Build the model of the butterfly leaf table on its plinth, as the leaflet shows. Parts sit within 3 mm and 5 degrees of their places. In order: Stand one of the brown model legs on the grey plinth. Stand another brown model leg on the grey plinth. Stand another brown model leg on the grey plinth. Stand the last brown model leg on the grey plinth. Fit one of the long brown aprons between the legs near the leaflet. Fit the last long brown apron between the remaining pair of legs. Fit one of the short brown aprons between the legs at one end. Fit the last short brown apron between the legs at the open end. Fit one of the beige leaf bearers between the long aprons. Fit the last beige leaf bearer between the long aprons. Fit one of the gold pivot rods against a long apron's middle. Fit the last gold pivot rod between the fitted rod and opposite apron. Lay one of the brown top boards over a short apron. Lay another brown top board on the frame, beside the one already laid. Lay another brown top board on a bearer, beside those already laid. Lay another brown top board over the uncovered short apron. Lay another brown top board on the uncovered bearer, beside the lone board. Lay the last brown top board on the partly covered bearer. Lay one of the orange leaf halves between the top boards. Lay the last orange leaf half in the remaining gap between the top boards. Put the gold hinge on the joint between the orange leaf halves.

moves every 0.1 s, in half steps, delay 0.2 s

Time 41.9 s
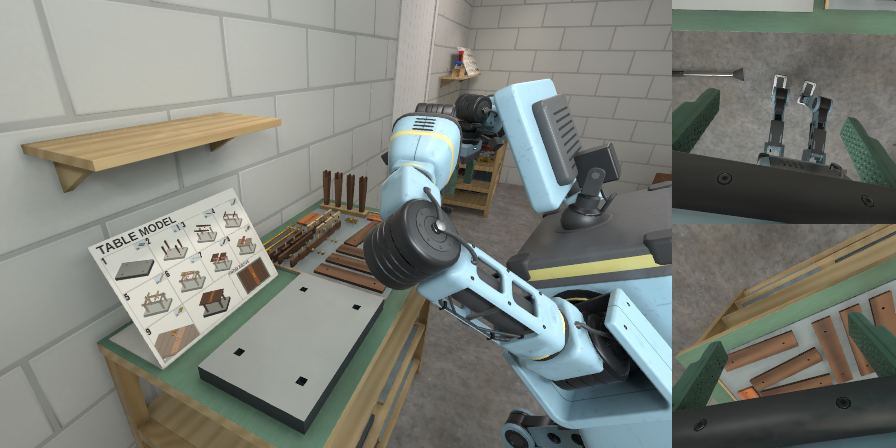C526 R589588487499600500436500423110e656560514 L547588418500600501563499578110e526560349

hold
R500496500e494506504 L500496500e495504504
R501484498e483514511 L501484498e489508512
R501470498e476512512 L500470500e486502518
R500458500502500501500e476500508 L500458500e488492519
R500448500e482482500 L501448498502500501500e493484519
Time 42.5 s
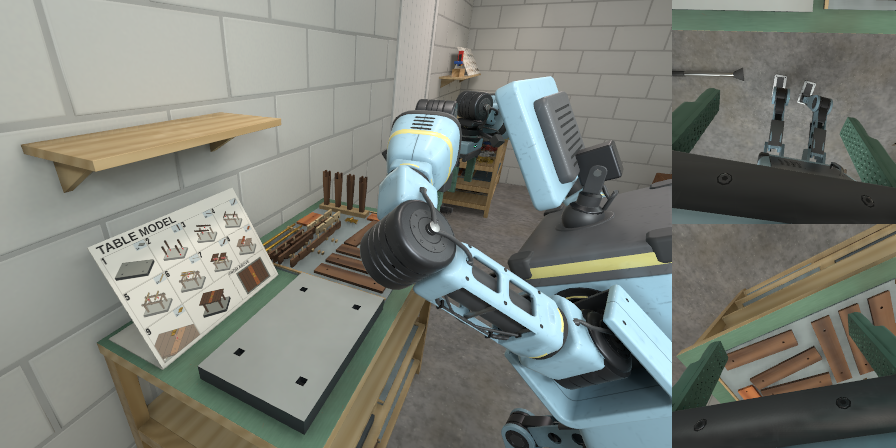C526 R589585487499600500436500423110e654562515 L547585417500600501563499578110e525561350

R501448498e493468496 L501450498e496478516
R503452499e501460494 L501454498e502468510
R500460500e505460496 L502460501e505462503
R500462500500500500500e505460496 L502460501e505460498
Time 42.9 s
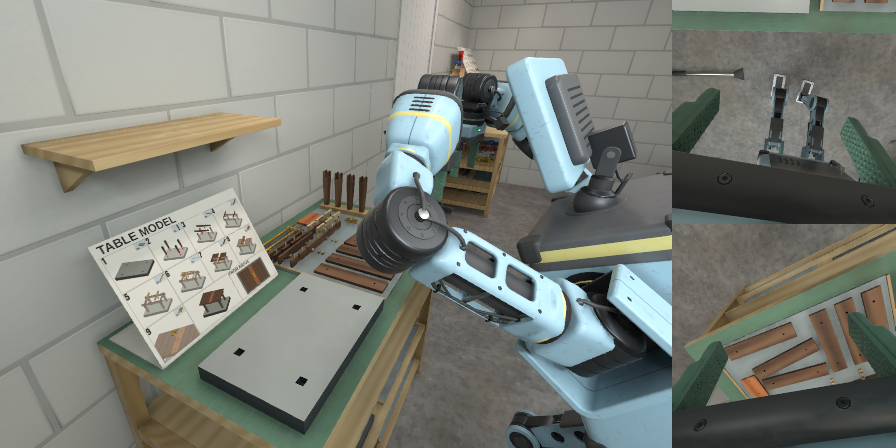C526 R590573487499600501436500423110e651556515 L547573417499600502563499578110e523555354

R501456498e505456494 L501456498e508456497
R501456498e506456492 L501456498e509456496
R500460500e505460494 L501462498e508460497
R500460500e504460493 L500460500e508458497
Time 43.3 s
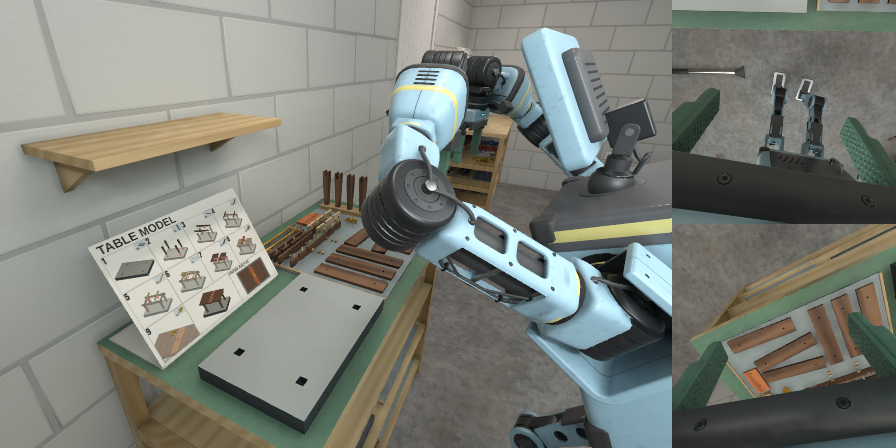C526 R590565486499600501436500423110e651549514 L547565417500600502563499578110e525548354

R500458500e506458492 L499458502e509456496
R499464502e507458490 L497464501e509460496
R496476503e509464491 L497476501e506470496
R496492503498500499500e505482496 L496492503498500499500e504486502
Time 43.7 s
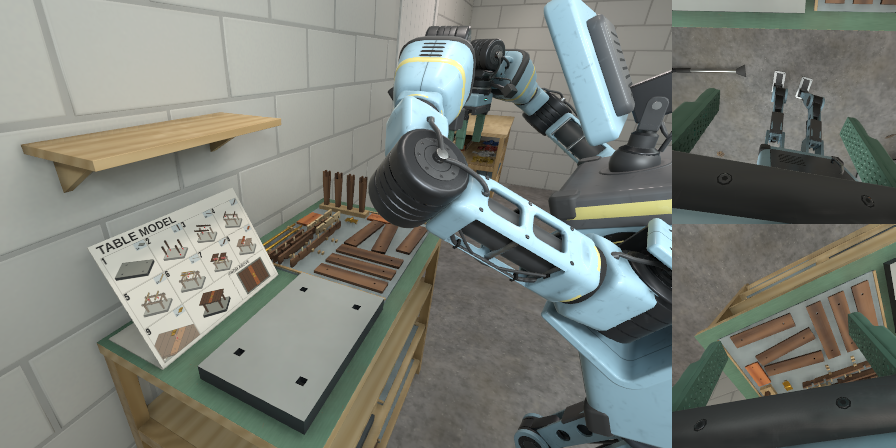C526 R590556486499600501436500423110e652540512 L547556417499600502563499578110e526539353

R496504503 L495504504e500500504
Le497508505
hold
hold
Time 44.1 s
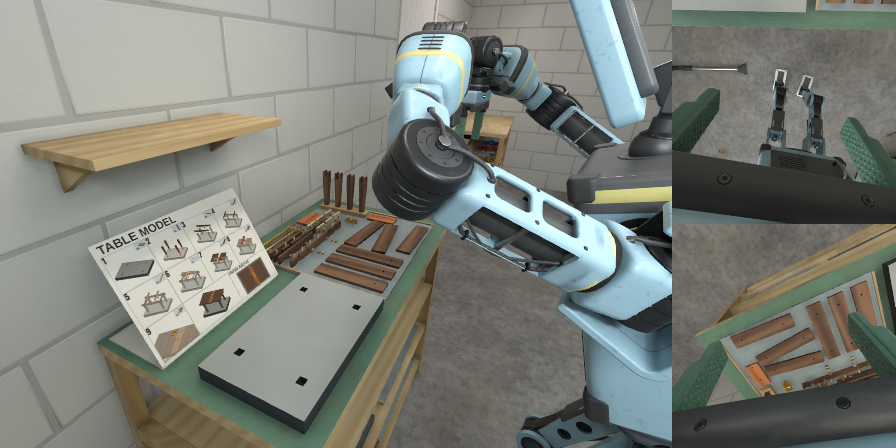C526 R589555487500600500436499423110e653536511 L546555418500600501563499578110e527536353

L503498499500500500500
L500498500 B500499502
B501497507
B503494516
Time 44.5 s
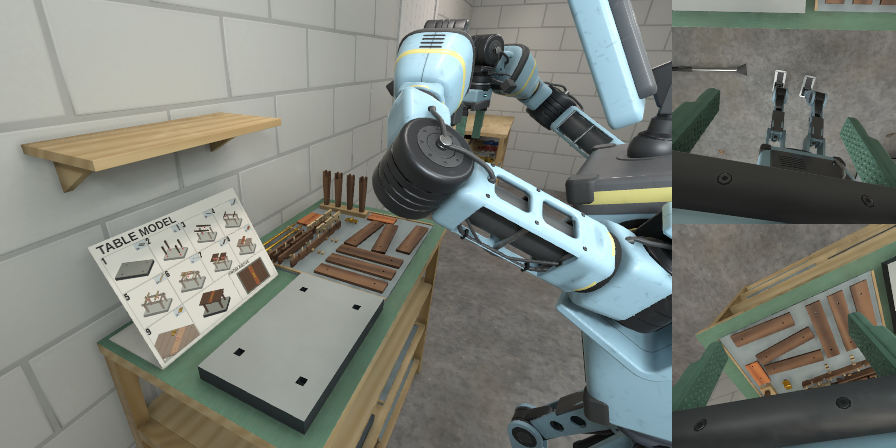C526 R589554487499600500436499423110e653535511 L547554418500600501563499578110e527536353

B505490526
B507486535
B509483543
B511480550
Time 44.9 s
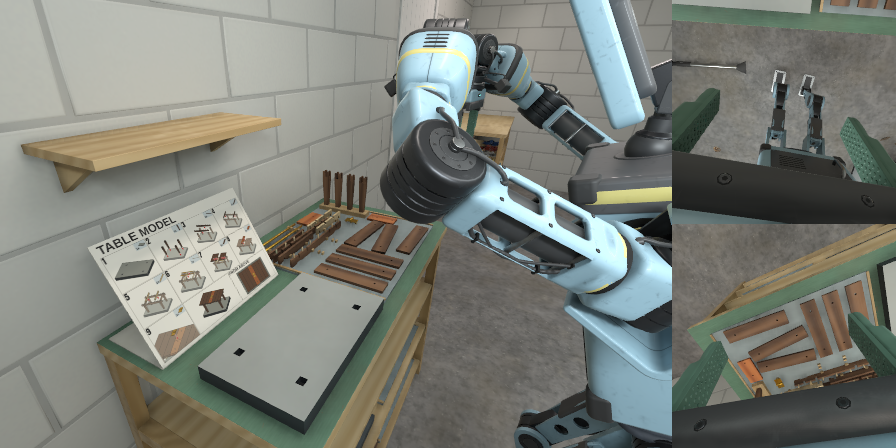C526 R584554486499600500441500419110e648535514 L546554415500600501558499581110e530536350

R499500502 B512477557
B513475563
B514474569
B516472574
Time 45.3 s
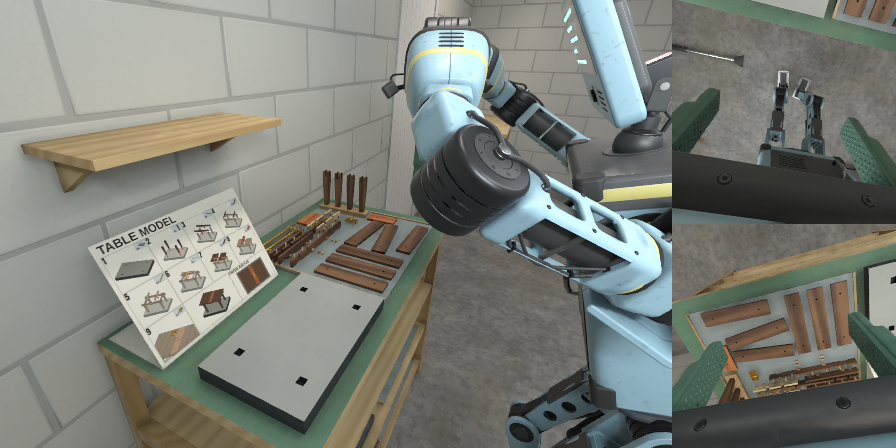C526 R569554485499600500457499410110e625535524 L544554407500600501543499591110e541536340

B517470577
B517469580
B517469581
B518469582
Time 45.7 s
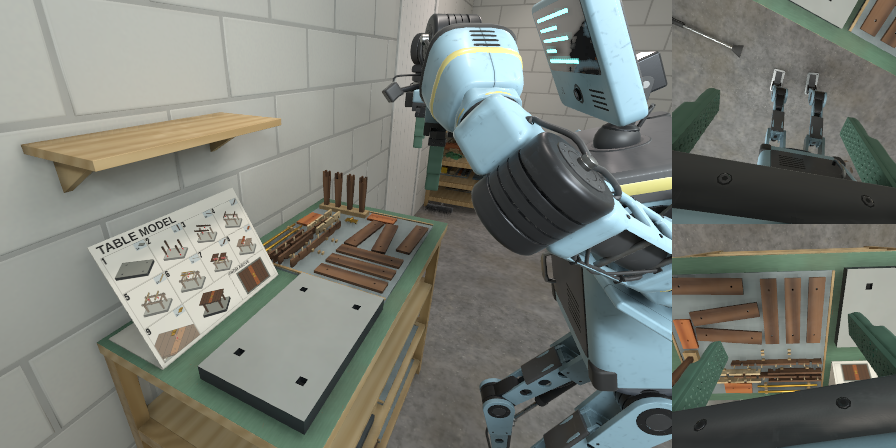C526 R553554479499600500476500403110e604535528 L544554398500600501524499597110e552536332

B518469581
B517469580
B516470577
B515472573
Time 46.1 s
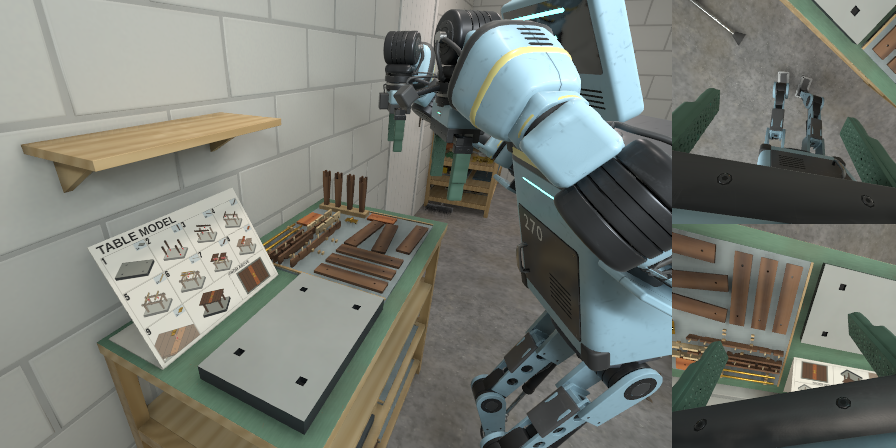C526 R535554467499600499500499400110e573535528 L547554387499600501499499600110e571536325

B515474568
B513476563
B512478557
B510480550
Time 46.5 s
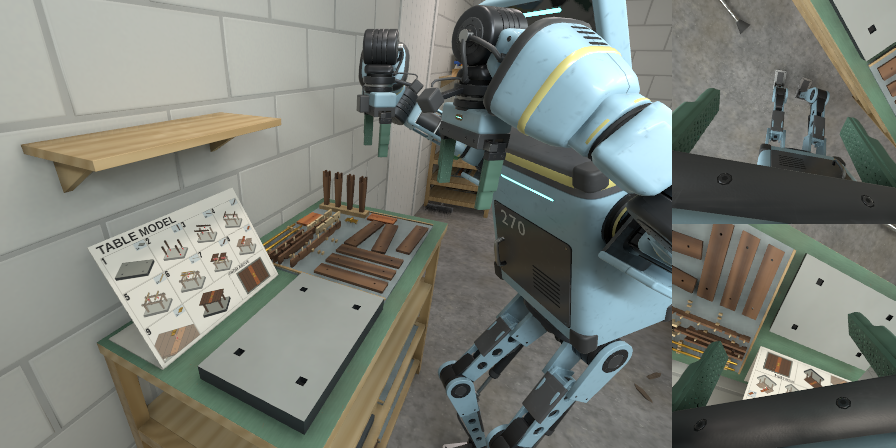C526 R522554454499600499522499402110e545535521 L551554378499600500477499597110e588536323

B508483542
B506487533
B505491524
B503494516
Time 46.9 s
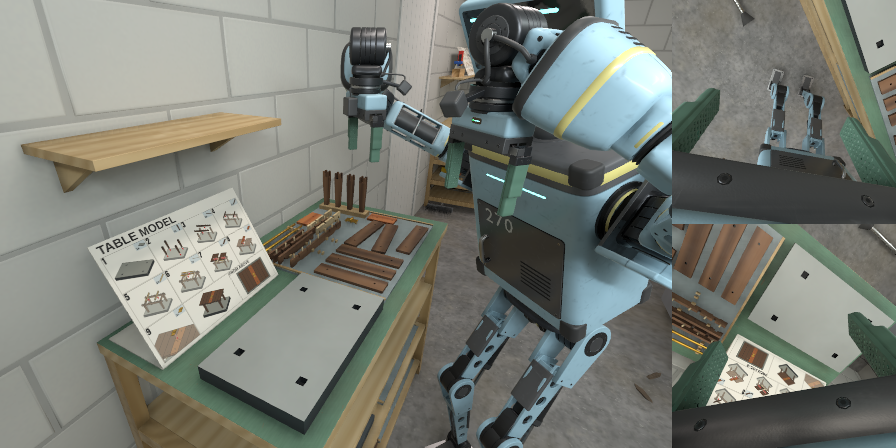C526 R515554444500600499537499407110e525535511 L555554373499600500463499593110e603536324

hold
hold
hold
hold
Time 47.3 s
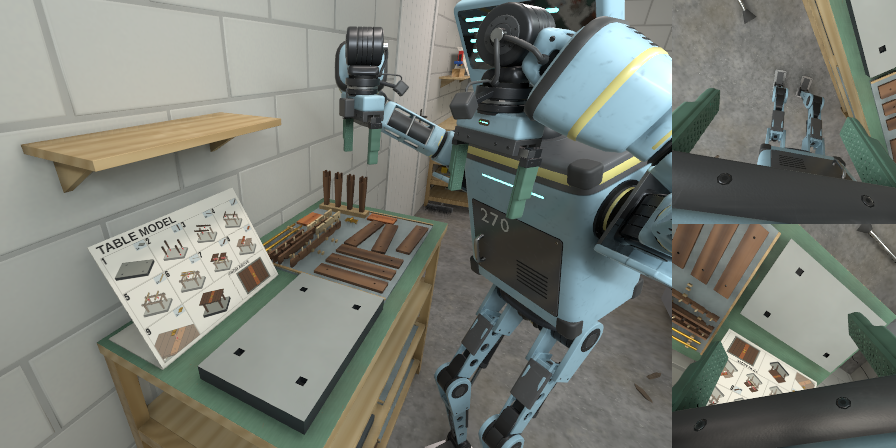C526 R514554441500600499539499408110e522535509 L556554372499600500460499592110e605536325

hold
hold
hold
hold
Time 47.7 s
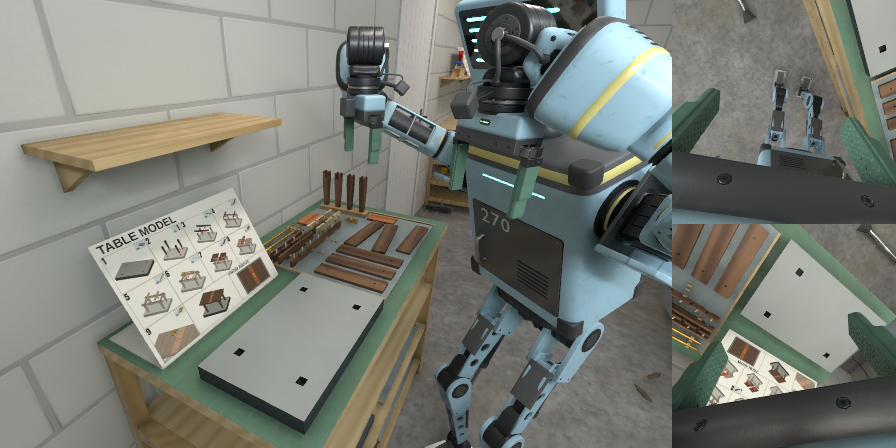C526 R514554441500600499539499408110e522535509 L556554372499600500460499592110e605536325

R494508521500510500460e505494525 L509500482
R483516545500520500460e511490553 L516500461
R476522569500528500460e521486578 L526498441
R471526582500534500460e530482587 L530498428
R470530590500538500460e532492591 L534500421
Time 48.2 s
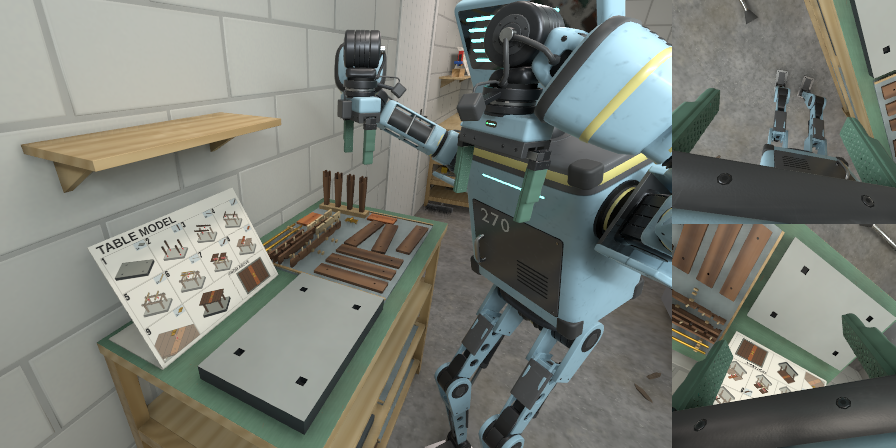C526 R512557448499600499530500405086e524533519 L558554366499600500460499592110e611536321

R470530590500538500500e526508581 L536500417
R468530589500538500500e522524576 L533498418
R468530589500538500500e521528569 L530498423
R468530589500538500500 L524500440
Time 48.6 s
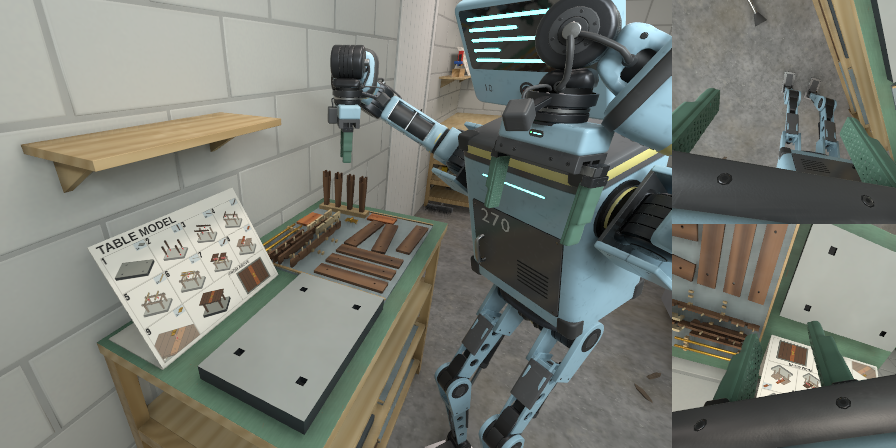C526 R506562465499600499506499400038e529533534 L565554351499600501460499592110e623536316

R470530590500538500500 L518500460
R469532592501538498500 L508500480
R470532593502538501500
R473532596502538501500
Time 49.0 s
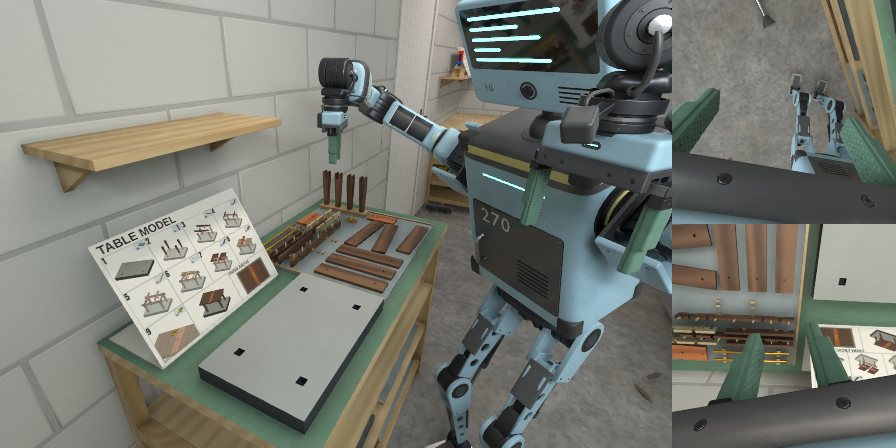C526 R499569484499600499477499403038e534540548 L571554338499600501460499592110e634536313

R477532598500536500500e534532551
R479532597500536500500
R484530593502538501500
R488530588502538501500
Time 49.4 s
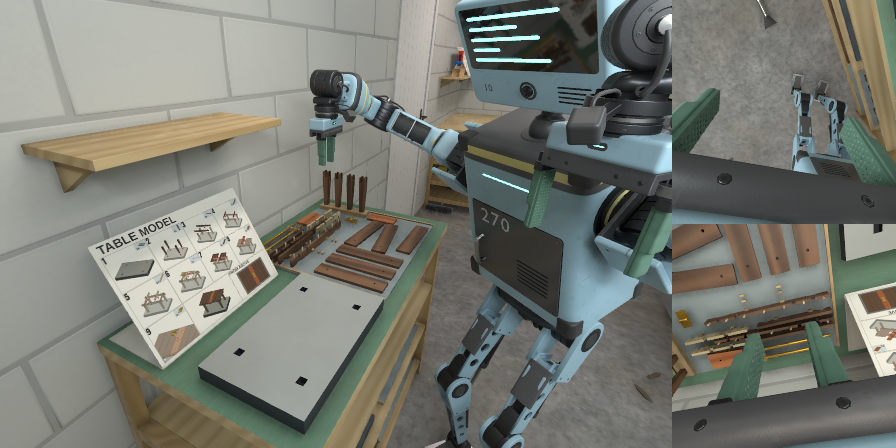C526 R493576505500600499451499413038e540549560 L571554337499600500460499592110e634536313

R490528585500538500500
R494528587500538500500
R496530588500538500500
R498530591500538500500
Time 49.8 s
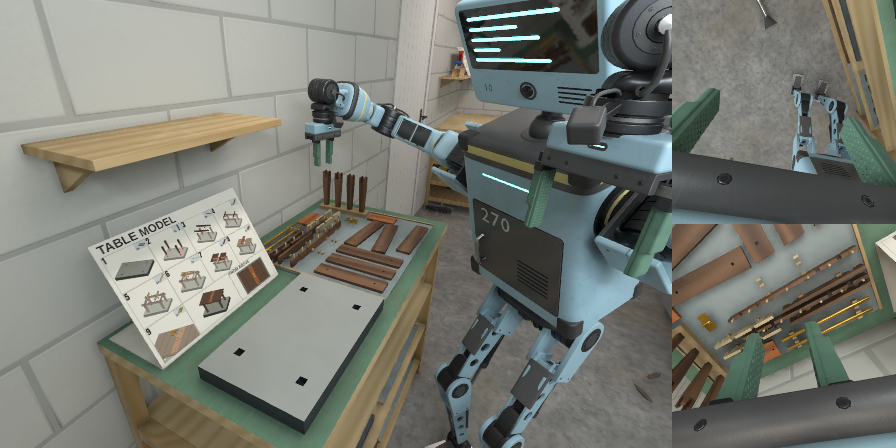C526 R490583525499600499428499431038e547557569 L571554337499600500460499592110e634536313

R500530592502536501500
R501530595502536501500
R501530595500538500500
R501530595500538500500
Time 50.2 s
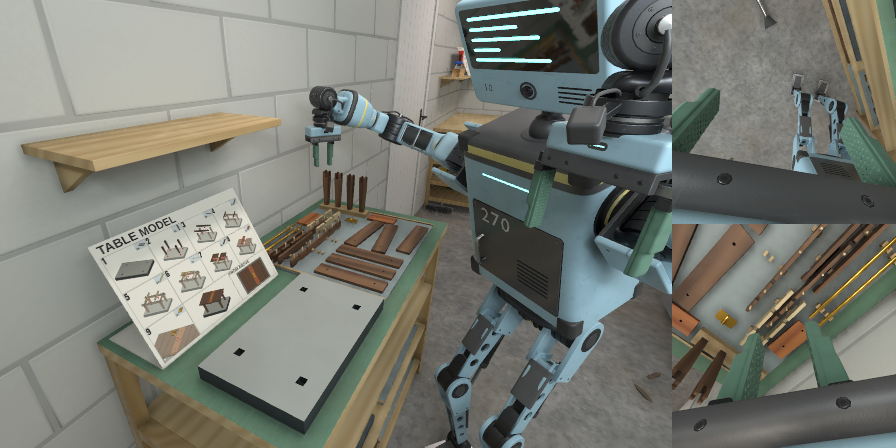C526 R490590544499600499411499454038e554564575 L571554337499600500460499592110e634536313

R502532593502538501500
R502532593502538501500
R501530595501538498500
R501530595500538500500
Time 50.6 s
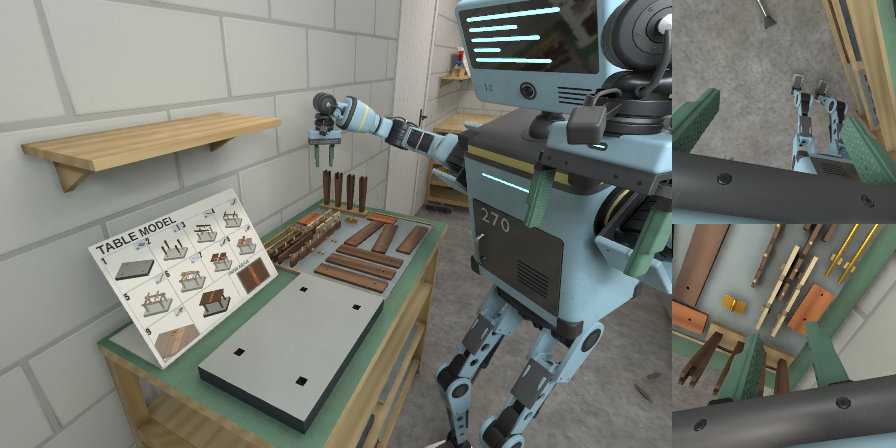C526 R490596565499600499402499481038e561569579 L571554337499600500460499592110e634536313

R502532593502538501500
R501532595502538501500
R499530594502538501500
R500530592502536501500
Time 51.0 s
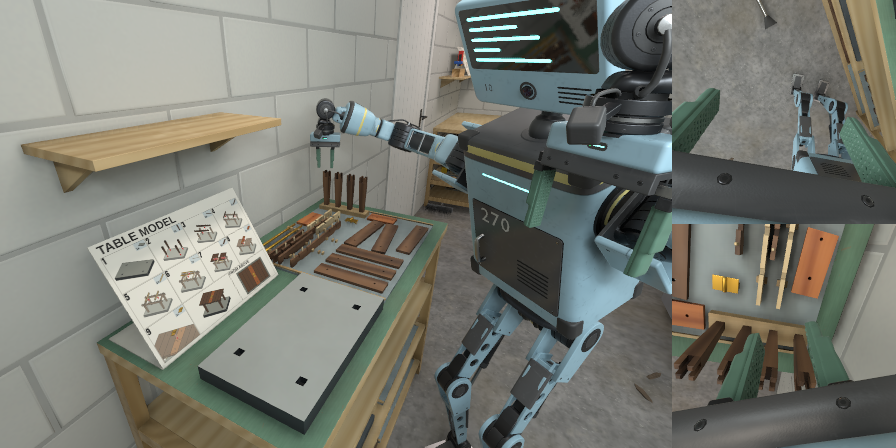C526 R490604588499600500401500514038e564571580 L571554337499600500460499592110e634536313

R501528590500534500500
R500522574500530500500
R499516551502522501500
R496508525
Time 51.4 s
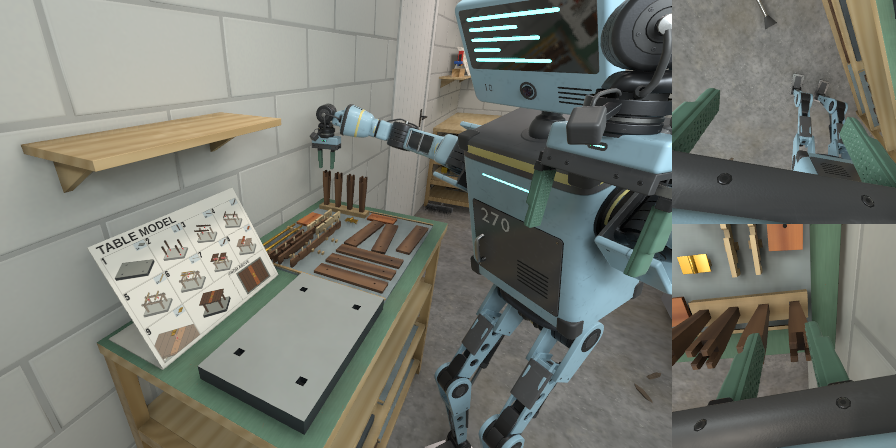C526 R491610606500600499407500537038e561570579 L571554337499600500460499592110e634536313

R498502508502502501500
hold
hold
hold
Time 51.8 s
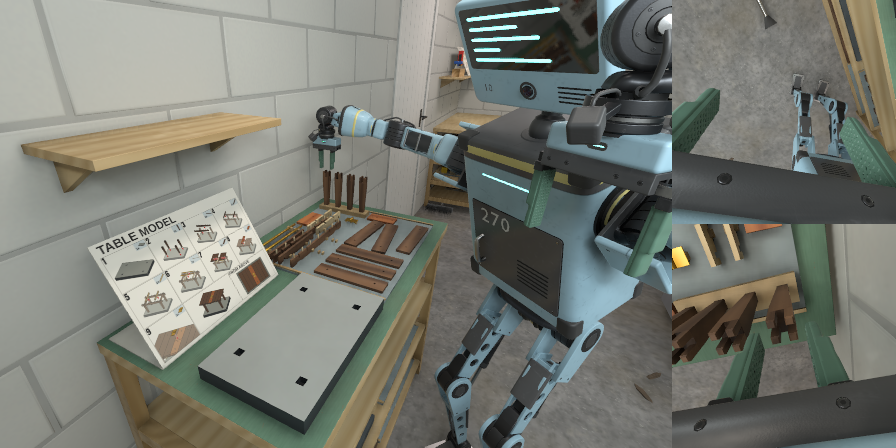C526 R491612613499600500411500546038e558569577 L571554337499600500460499592110e634536313

R498500499
R496500498
hold
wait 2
R503514499 Le507490504
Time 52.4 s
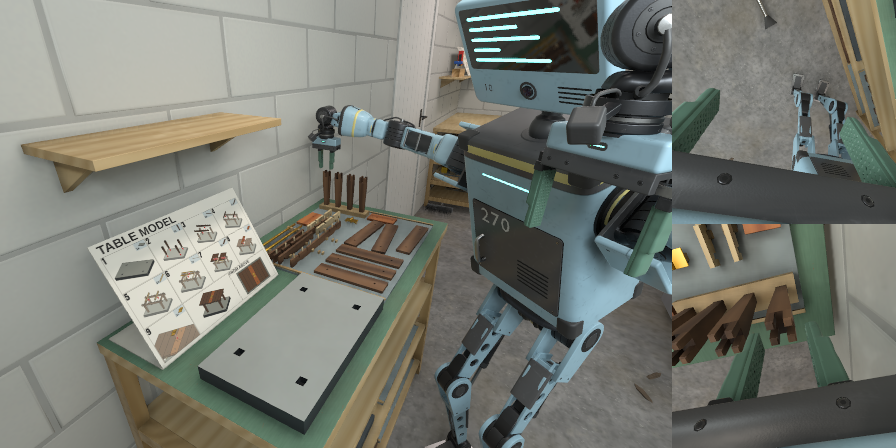C526 R490612613499600500411499546038e558569577 L571554337499600500460499592110e634536313

R505528498
R504536500
R502538501
R498536499
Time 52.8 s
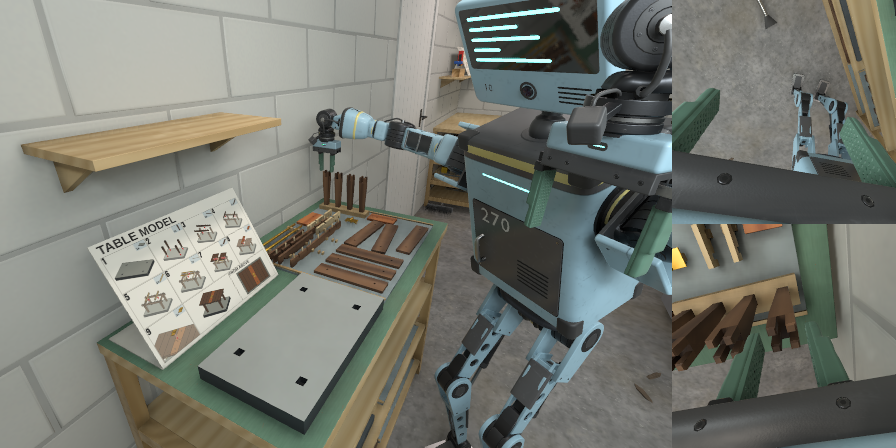C526 R491616613499600500411499546038e559569578 L571554337500600500460500592110e635534313

R500528500
R500516500
hold
hold
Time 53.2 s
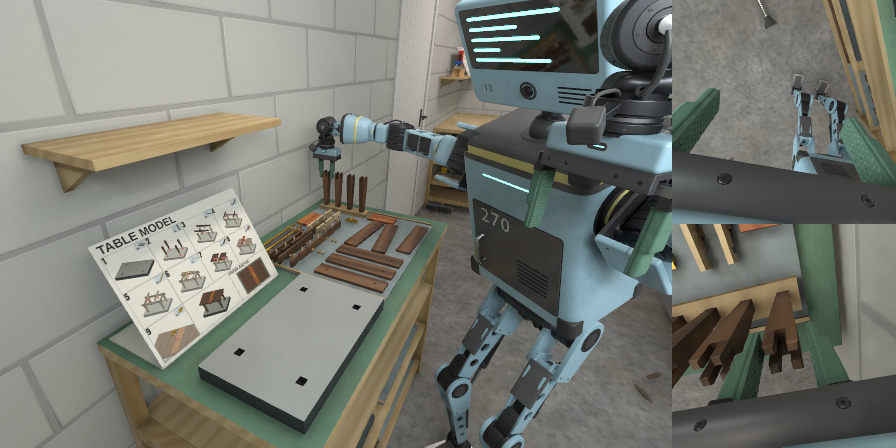C526 R491623613499600500411499546038e560571578 L571554337499600500460499592110e635534313

R500500500500500500477
hold
hold
hold
hold
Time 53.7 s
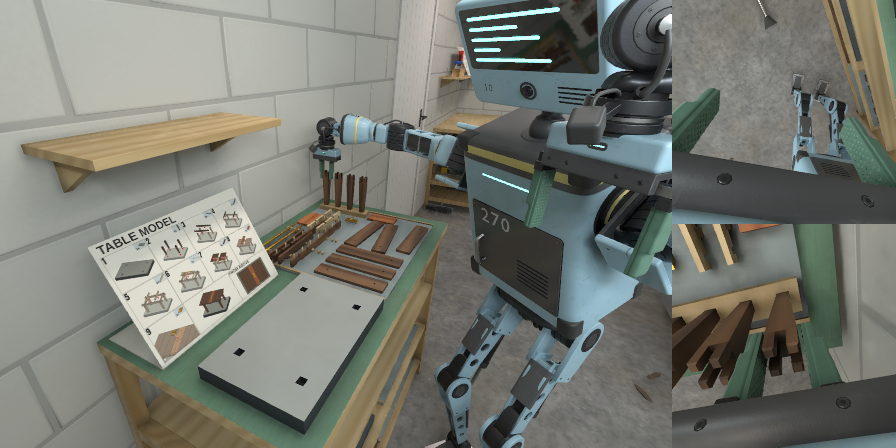C526 R491623613499600500411499546026e560571578 L571554337499600500460499592110e635534313

hold
hold
hold
R502498501
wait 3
R500486500
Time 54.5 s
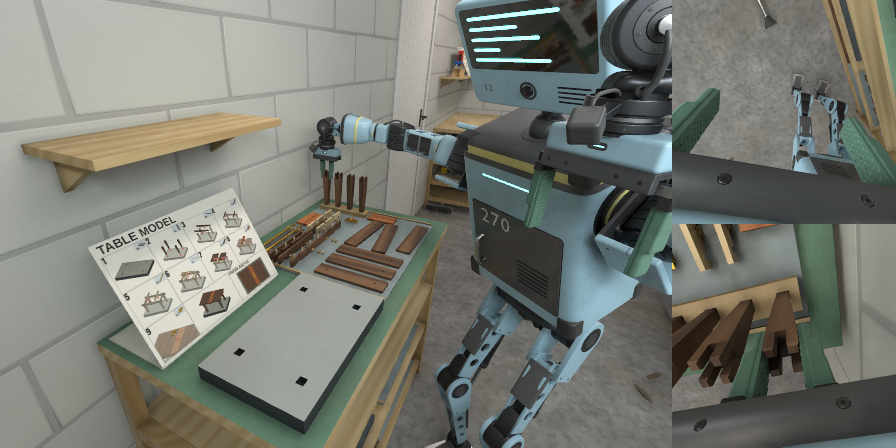C526 R491623613499600500411499546025e560571578 L571554337499600500460499592110e635534313

R500468500
R501450498
R500440491
R500446460
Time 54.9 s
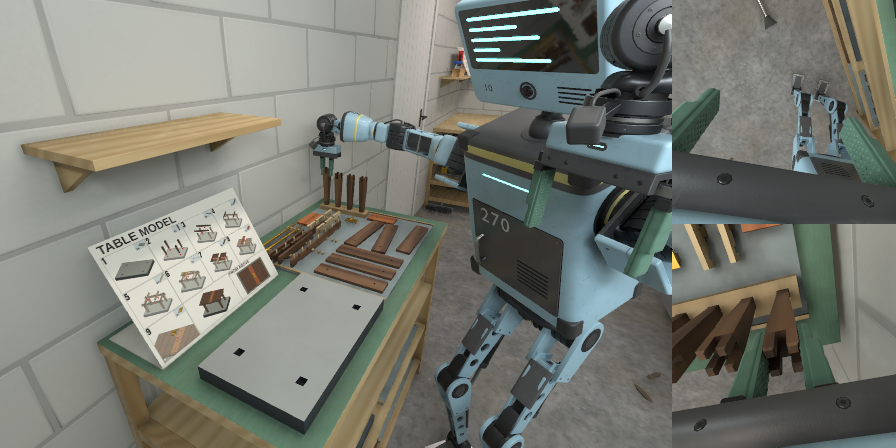C526 R491617613499600500411499546025e560570578 L571554337499600500460499592110e635534313

R503462425
R506480404
R506494395
R506500393
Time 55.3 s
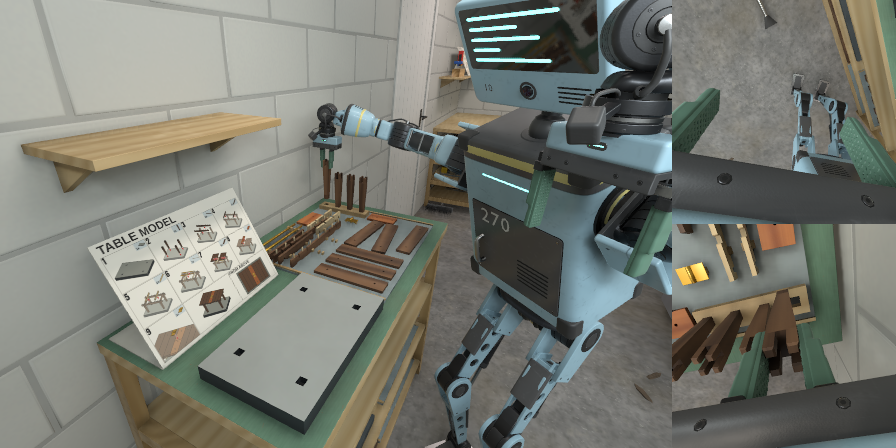C526 R491608602499600501411499546025e563570580 L571554337499600500460499592110e635534313

R504502392e506508501
R504502392e499506497
R504502392e494500495
R502500391e486494493
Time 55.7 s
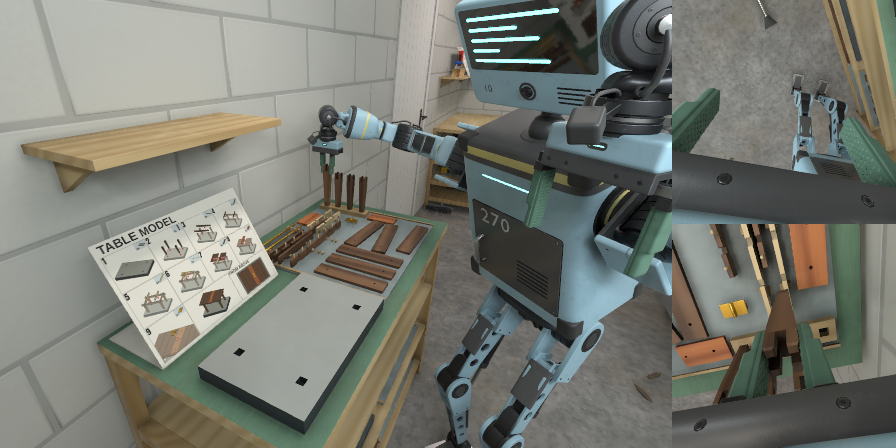C526 R493608576499600501411499546025e567573581 L571555337500600500460500592110e635535313

R500502390
R499504392
R497502393
R495502392
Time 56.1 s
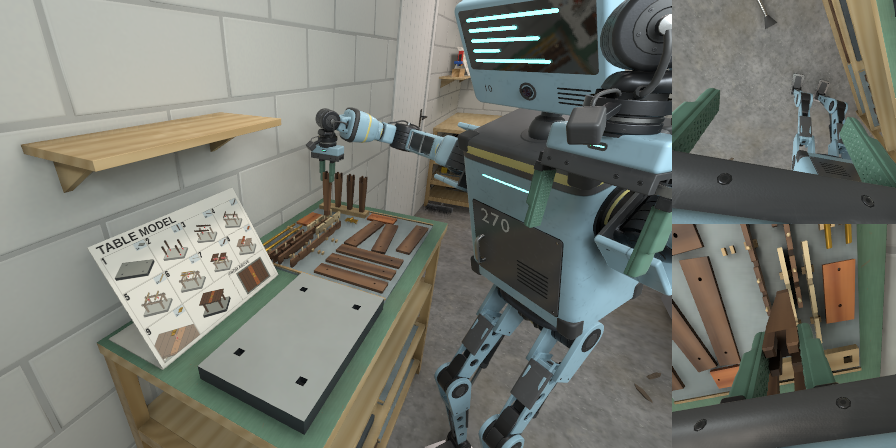C526 R493608553499600501411499546025e563571580 L571554337500600500460500592110e635535313

R494500393
R491500394e448476471
R489500393e444470465
R489500395e443470457
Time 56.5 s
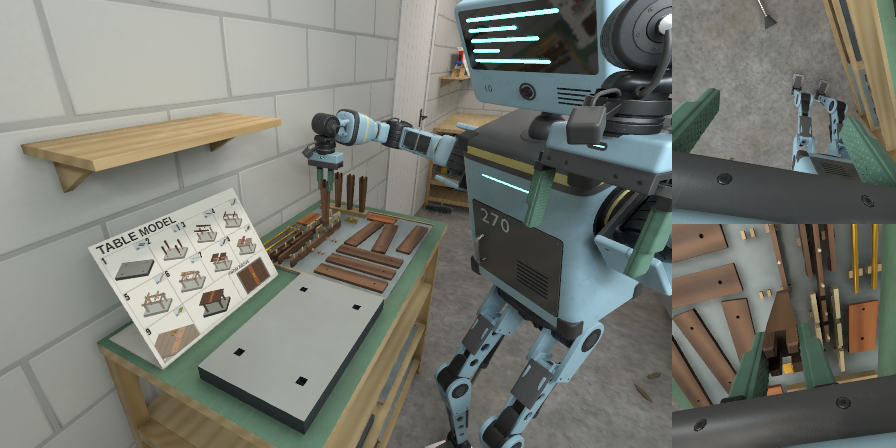C526 R492608533499600500411499546025e556568576 L571554337499600500460500592110e635534313

R488502397
R484500395
R484500395
R484500395
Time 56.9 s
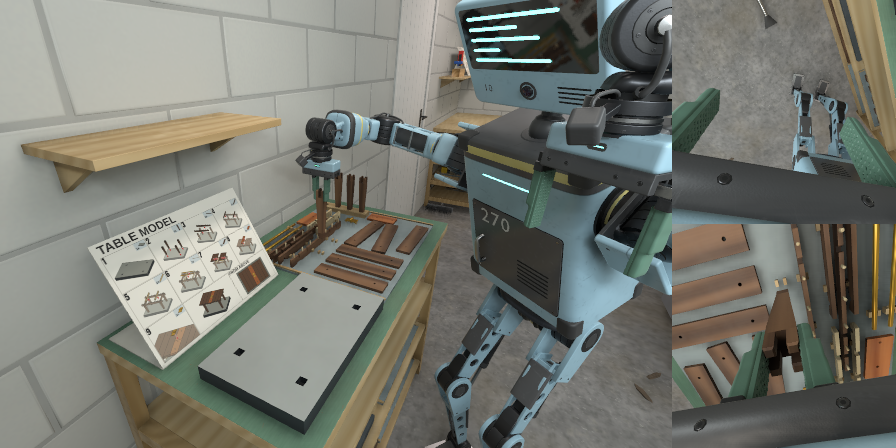C526 R489608510499600500411499546025e543562567 L571554337500600500460500592110e635534313

R484500395e448476431
R484502395
R486500396
R486500396
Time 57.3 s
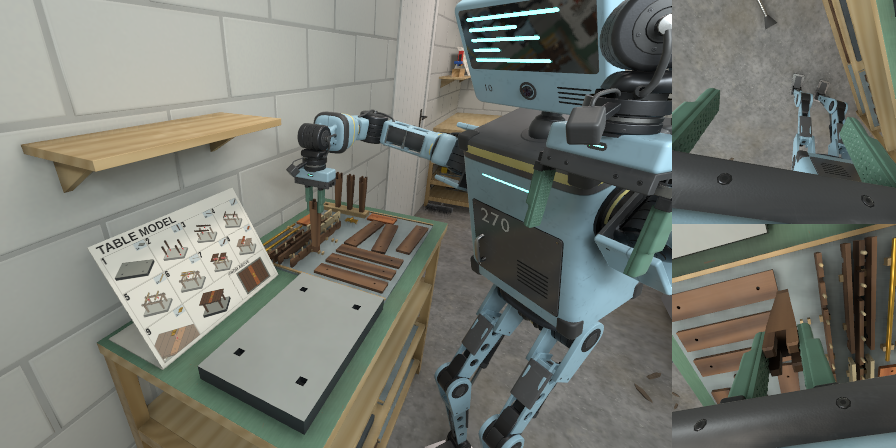C526 R485608484500600500411499546025e528556547 L571554337499600500460500592110e635534313

R484500395
R484500395
R487502399e473490408
R489510420
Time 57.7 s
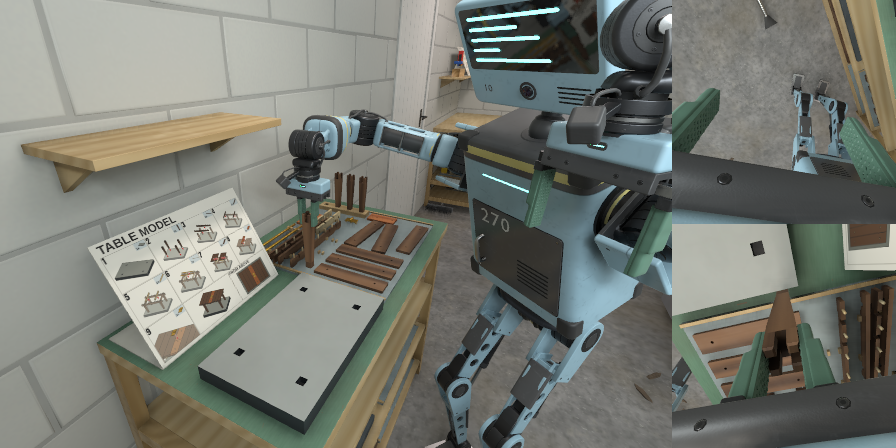C526 R482609464500600500411500546025e521555533 L571554337499600500460500592110e635534313

R492516446
R495516475498500499500
R498512495
R499510502
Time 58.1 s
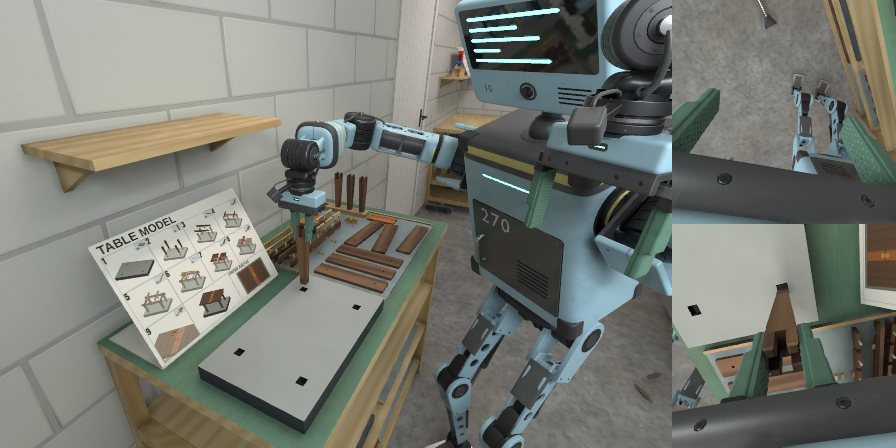C526 R480611448500600500411500546025e517555517 L571554337499600500460499592110e635534313

R502508501
hold
R500502500
hold
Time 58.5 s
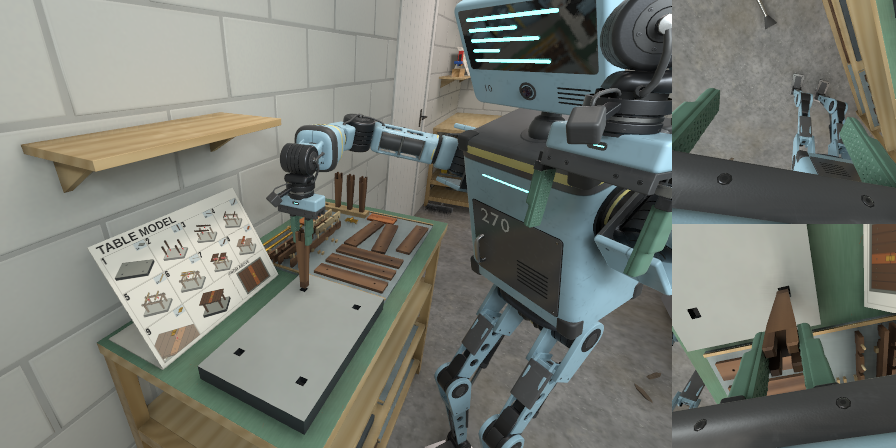C526 R480613448500600500411500546025e516556516 L571554337499600500460499592110e635534313

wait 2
R498502499
R496504498501500503500
R498508499
R500510500
R500512500
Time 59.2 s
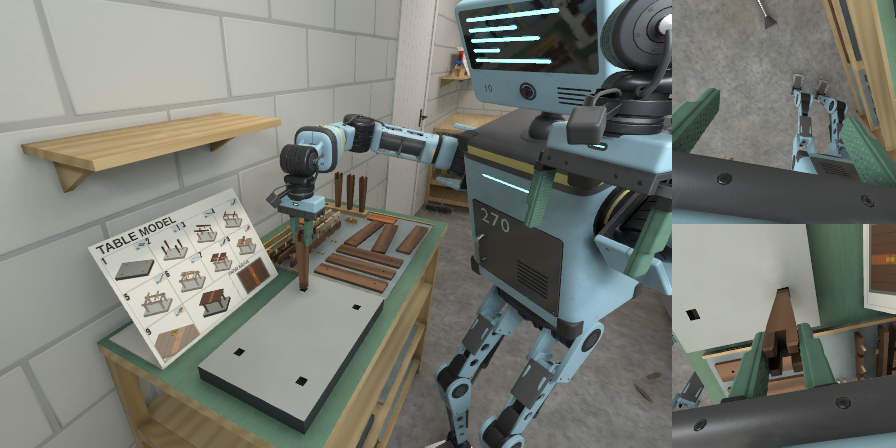C526 R479614448499600500411500546025e516556516 L571554337499600500460499592110e635534313

R500512500
R500512500
R500512500
R500512500
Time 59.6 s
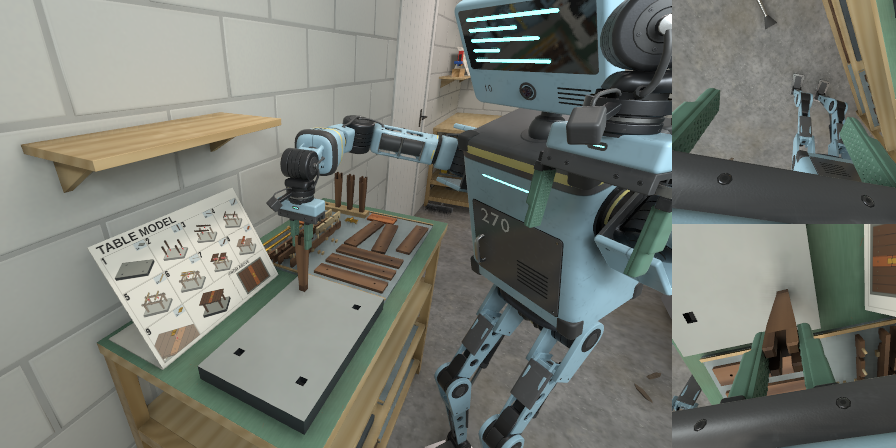C526 R479616448499600500411499546025e516557516 L571554337499600500460499592110e635534313

R500510500
R499508502
hold
R500502500
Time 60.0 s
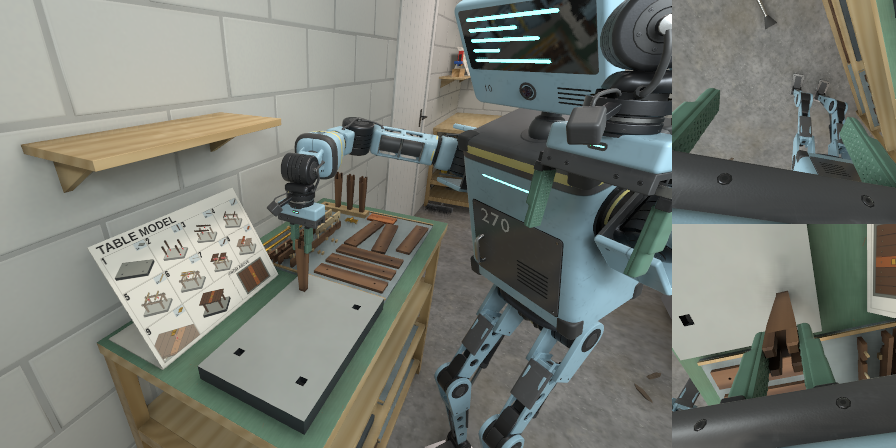C526 R479619448499600500411499546025e516558516 L571554337499600500460499592110e635534313

hold
hold
R500502500500500500524
L500500500
hold
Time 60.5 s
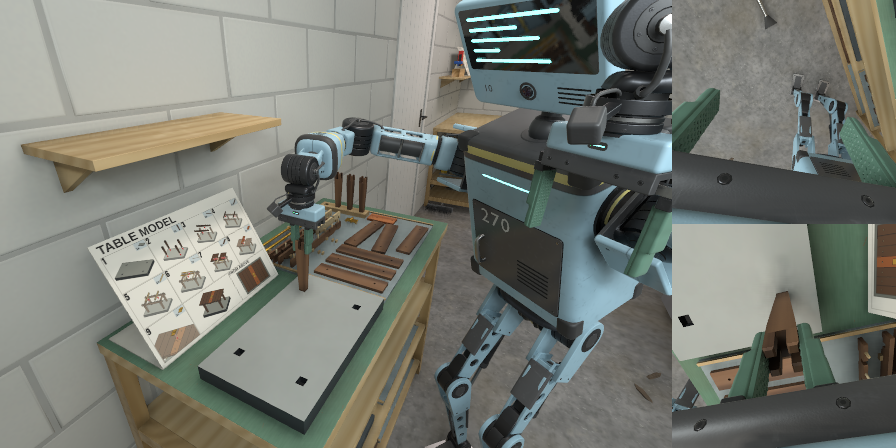C526 R479619448499600500411499546025e516559516 L571554337499600500460499592110e635534313

hold
R500490500
R500466500
R501440507
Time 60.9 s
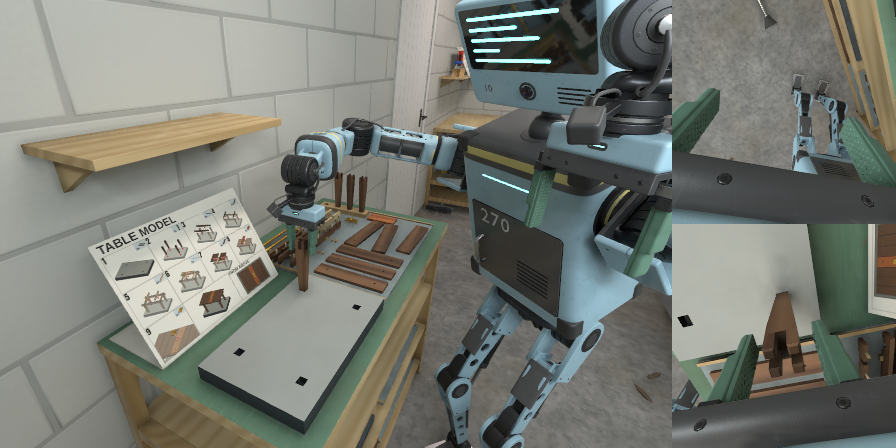C526 R479619448499600500411499546049e516559516 L571554337499600500460499592110e635534313

R503422524
R508426547
R511452575e522478567
R515482598500500500488e526494585
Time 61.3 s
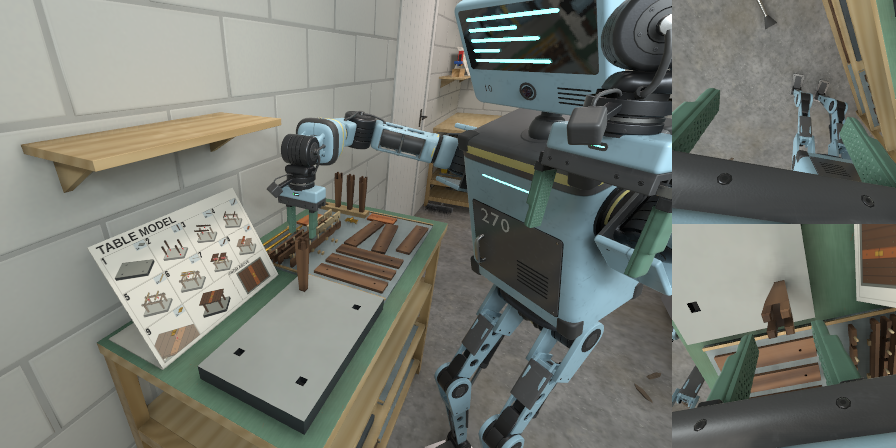C526 R480604453499600500411499546049e518553521 L571554337499600500460499592110e635534313

R516496605e533502593
R517502608501500498500
R516496605
R516500605
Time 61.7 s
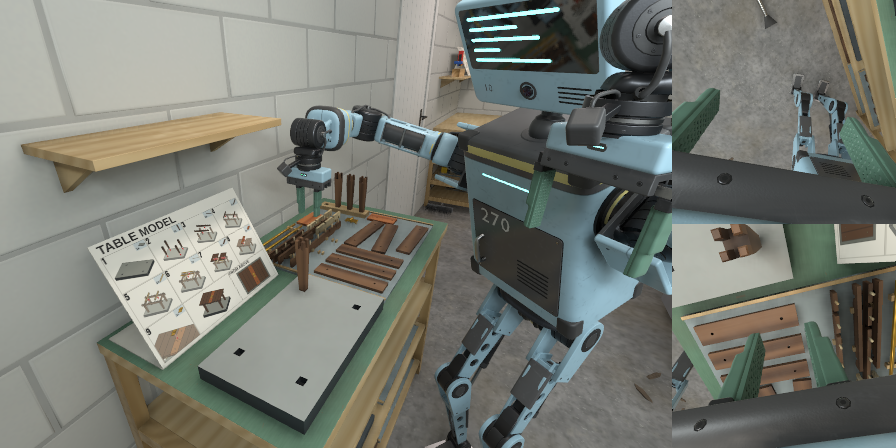C526 R484602475499600500411499546037e525553541 L571554337499600500460499592110e635534313

R516500605
R516500605
R515500607
R516500605
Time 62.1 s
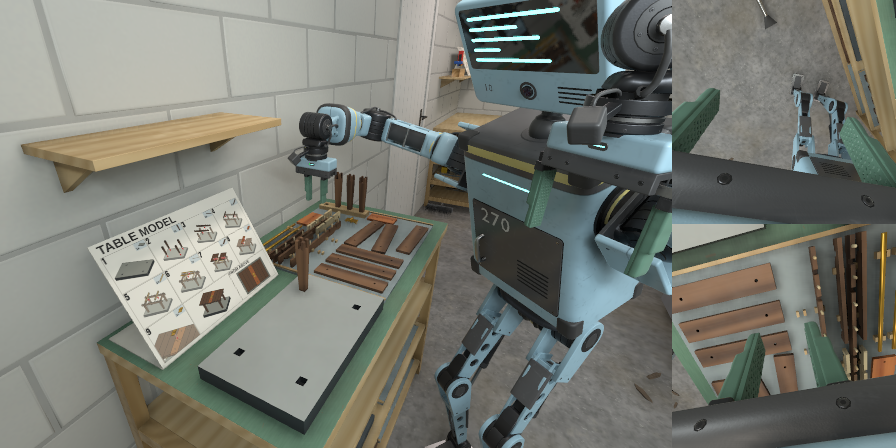C526 R487602495499600500411499546037e532556554 L571554337499600500460499592110e635534313

R516500605
R516500605
R516500605
R516500605
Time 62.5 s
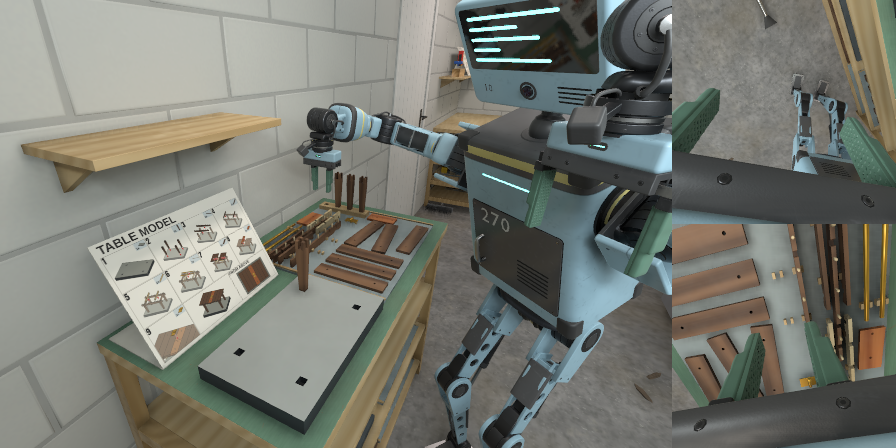C526 R490602518499600500411499546037e545562568 L571554337499600500460499592110e635534313

R518500606
R516502605
R516504605
R515506607
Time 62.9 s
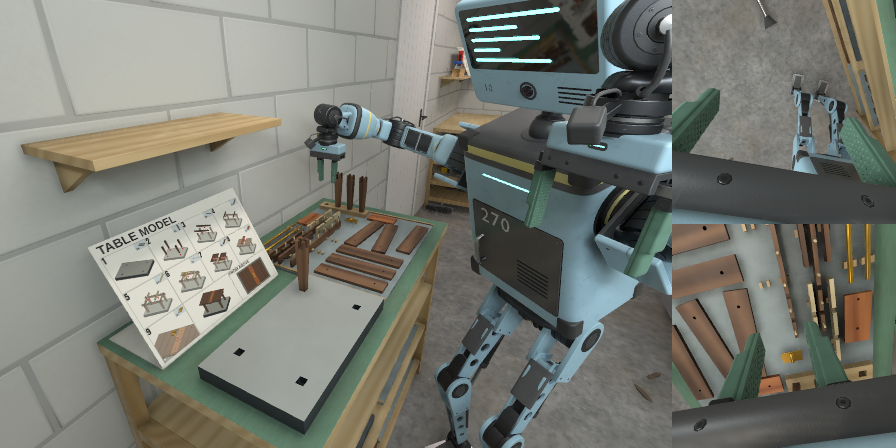C526 R494602541499600500411499546037e557568577 L571554337499600500460499592110e635534313

R516510605e539526516
R516512605e534526513 Le496506498
R516514605e531522509
R515514602e528514507
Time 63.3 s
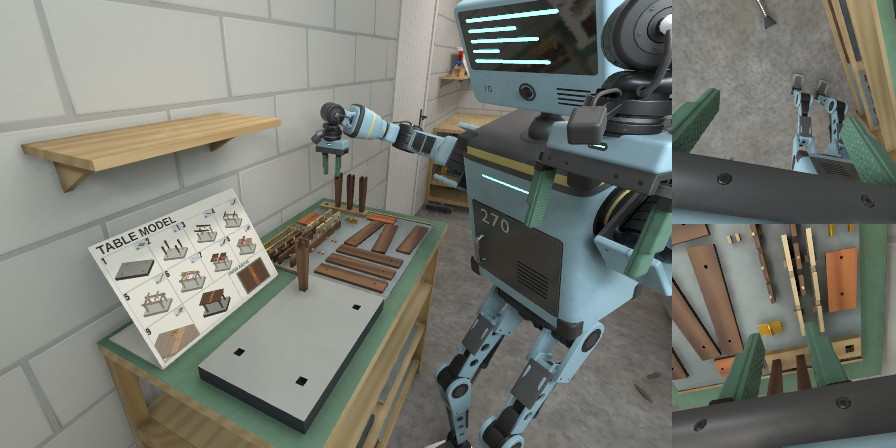C526 R497604564499600500411500546037e567573581 L571555337500600500460499592110e635535313

R517524603
R515522602
R513524601
R513524592
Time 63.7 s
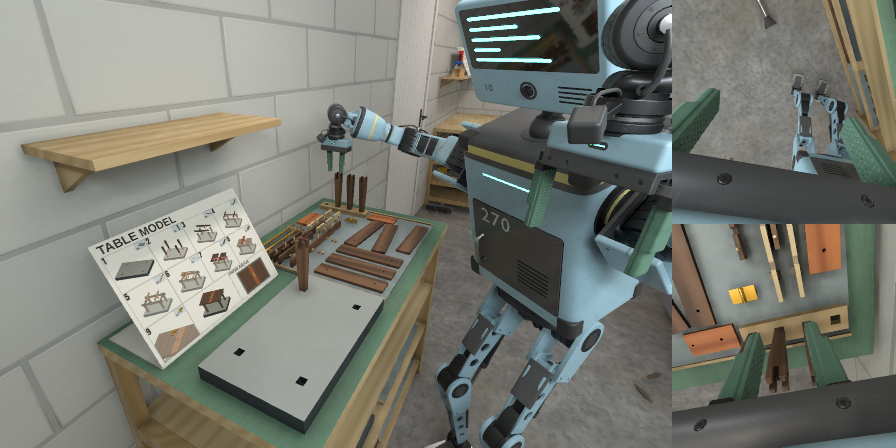C526 R501608587499600499411500546037e574577583 L571554337499600500460499592110e635535313

R510518573
R505512547
R502504521
hold
